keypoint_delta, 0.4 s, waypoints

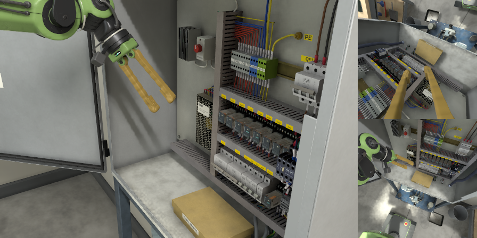R -42 302 777, 59 80 -14, -72 59 35, 39. Camera 651, 0 41 91, 100 0 0

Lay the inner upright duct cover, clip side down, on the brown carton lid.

R545511486489519547503489577
